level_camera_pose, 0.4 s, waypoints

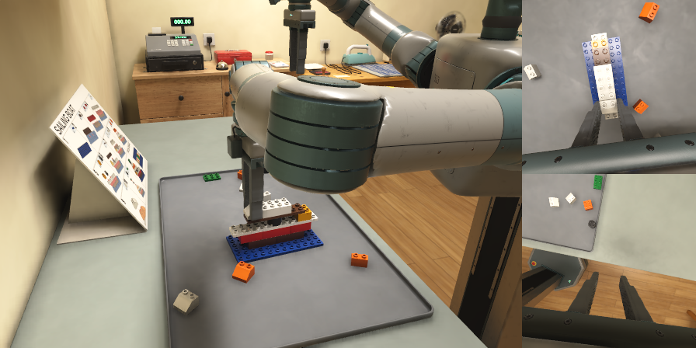R 110 203 1199, 0 100 0, -32 0 95, 43. L -17 396 681, 0 100 0, 33 0 -94, 31. Camera 1295, 0 42 91, 100 0 0
R527551550500600500468500595043 L496599420500600500533500406031

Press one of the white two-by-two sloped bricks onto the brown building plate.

L495601420500600500533500406000
